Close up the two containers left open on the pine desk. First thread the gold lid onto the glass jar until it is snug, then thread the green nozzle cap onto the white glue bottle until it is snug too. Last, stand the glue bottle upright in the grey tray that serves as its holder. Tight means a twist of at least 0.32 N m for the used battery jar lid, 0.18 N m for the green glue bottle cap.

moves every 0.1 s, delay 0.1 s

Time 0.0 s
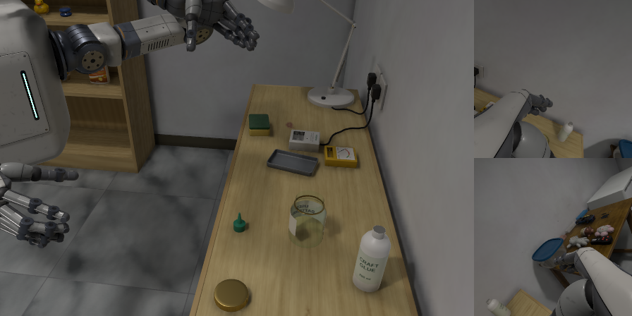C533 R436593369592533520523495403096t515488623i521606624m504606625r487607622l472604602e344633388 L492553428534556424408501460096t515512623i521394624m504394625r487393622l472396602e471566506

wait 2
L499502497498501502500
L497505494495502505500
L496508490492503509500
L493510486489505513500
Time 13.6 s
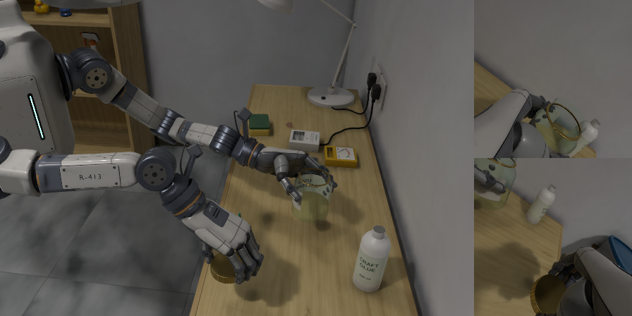C533 R496635376505600499595495469056t516508624i521578625m504580625r487574621l472575609e403587381 L537624415543529415411500455068t514490624i520406627m504408625r487409621l472397603e451630494

hold
R500499500 Lr501505501
Rt500534493
R499498500500499500500
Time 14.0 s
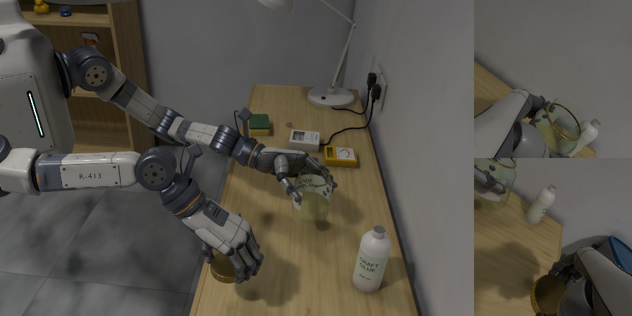C533 R496636376505600499595495469056t515508624i521578625m504580625r487574621l472575609e403587381 L537625415543529415411500455068t514490624i520406627m504408625r488409622l472397603e451631494

R496494500500495500500
R493490500500491500500
R490488500500487500500e489494481
R488486500500484500500e489490480 Lt502468494r500504500
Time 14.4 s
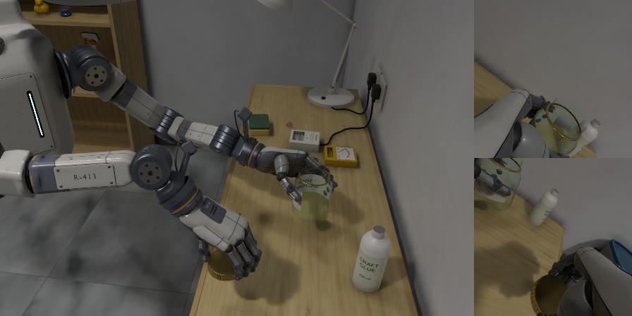C533 R494634376505600499597495476056t514508624i521578625m504580625r487574621l472575609e401587378 L537625415543529415411500455068t514490624i520406627m504408625r488409622l472397603e451631494

R486485500500482500500e489491481
R485486501500482500500e489492483
R485485500500481501500e491490487
R486485500500481501500e492490490
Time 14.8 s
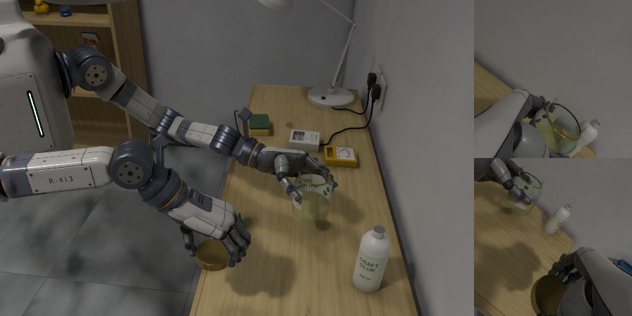C533 R489628376505600500600495502056t514508624i521578625m504580625r487574621l472575609e395583369 L537625415543529415411500455068t514490624i520406627m504408625r488409622l472397603e451630494

R486486501500481500500e492493490
R485486501500481500500e493493492 Le501500500
R485486500500481500500e495492495 Le501499500
R486488500500482501500e498491498 L497500499500501500500
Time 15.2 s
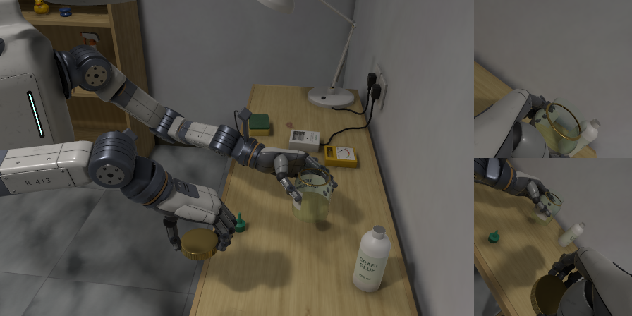C533 R482621377504600501595496531056t514508624i521578625m504580625r487574621l472575609e392579365 L537625415543529415411500455068t515490624i520406627m504408625r488409622l472397603e451631495

R486488500500482501500e497494499 L489501496500505500500
R486488500500481500500e500495500 L479502493500509500500
R486490500500481500500e499492501 L471503490500512500500
R486491501499482500500e500493501 L465505487500515500500
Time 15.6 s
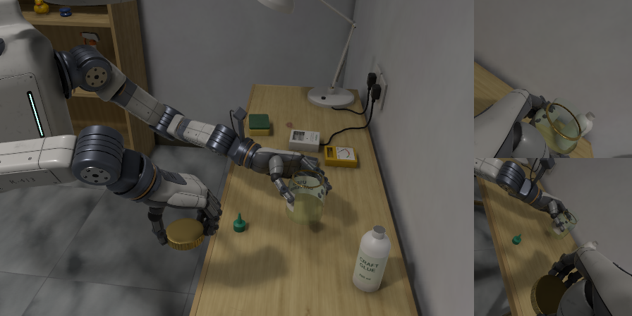C533 R476616377503600502583496556056t514508624i521578625m504580625r487574621l472575609e391576364 L532625414537529412408500461068t515490624i520406627m504408625r488409622l472397603e450630498

R486491501499482501500e502495504 L460505486500517500500
R485492500500481501500 L458506485501518500500
R486493501500481500500 L458506484500519500500
R486495501499481500500t502535494i498481496m501489497r501498500 L458505484500519500500
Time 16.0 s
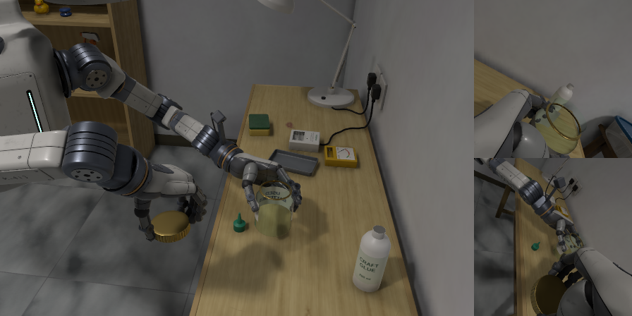C533 R469611377502600502561497579056t514508624i521578625m504580625r487574621l472575609e392574365 L512628406512529405401501488068t515490624i520406627m504408625r488409622l472397603e447624507

R485495501499481501500 L458505484500518501500
R486495500500482501500 L458505484500518501500
R486495500500482500500 L458505484500518500500
R486496501499481500500e507492511 L458506484500519500500
